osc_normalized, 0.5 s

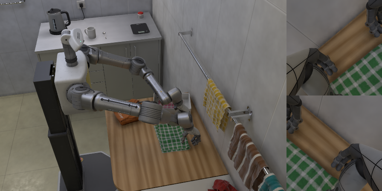R 691 -276 44, -30 0 -95, 95 8 -30, 55, tips 13 15 134, 25 86 135, 6 86 135, -11 86 131. L 691 -94 43, -30 0 -95, -95 9 30, 55, tips 13 -15 134, 25 -86 136, 7 -86 135, -12 -87 131. Base. Camera 240 -1406 1400, 12 76 -63, 98 -18 -3

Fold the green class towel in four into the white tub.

[0.021, 0.002, 0.050, 0.001, -0.050, 0.002, -0.06, 0.000, 0.000, 0.000, 0.000, 0.000, 0.000, 0.000, 0.000, 0.000, 0.000, 0.000, 0.000, 0.024, 0.000, 0.051, -0.011, -0.058, 0.001, -0.06, 0.000, 0.000, 0.000, 0.000, 0.000, 0.000, 0.000, 0.000, 0.000, 0.000, 0.000, 0.000, 0.000, 0.000, 0.000]
